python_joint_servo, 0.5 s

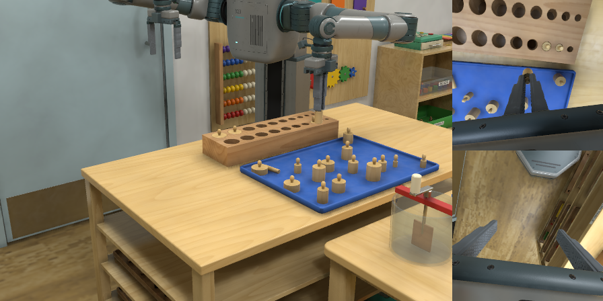R joints 104 32 -85 114 -74 97 -96, 511 -109 1017, 0 0 -100, 0 100 0, 128. L joints 83 87 -78 113 -89 95 -65, 446 553 909, 1 0 -100, -100 1 -1, 11. Torso joints 622. Base. Camera 1992 1497 1432, -70 -62 -35, -66 76 -1
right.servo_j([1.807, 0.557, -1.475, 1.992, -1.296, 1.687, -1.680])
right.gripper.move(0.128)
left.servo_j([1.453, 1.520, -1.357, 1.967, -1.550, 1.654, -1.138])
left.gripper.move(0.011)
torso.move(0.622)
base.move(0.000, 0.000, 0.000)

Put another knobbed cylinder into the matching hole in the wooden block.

right.servo_j([1.807, 0.556, -1.475, 1.992, -1.297, 1.687, -1.679])
left.servo_j([1.581, 1.495, -1.479, 2.146, -1.514, 1.654, -0.932])
left.gripper.move(0.000)
